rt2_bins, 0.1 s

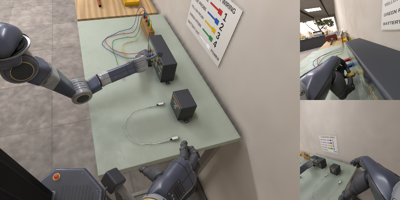R 519 -84 350, -8 69 -72, 89 38 27, 96, tips 15 -12 123, 21 106 124, 4 106 125, -13 107 122, -28 104 102. L 531 633 36, 40 36 -84, 26 -93 -27, 3, tips 17 -34 106, 18 -58 108, 7 -45 63, -10 -42 57, -21 -42 51. Base. Camera 446 -270 800, 7 62 -78, 100 -3 7

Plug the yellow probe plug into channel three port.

0 128 128 128 128 128 128 0 128 128 128 128 128 128 128 128 128 128 128 128 128 128 128 129 128 128 128 128 128 255 128 128 128 128 128 128 128 128 128 128 128 128 128 128 128 128 128 128
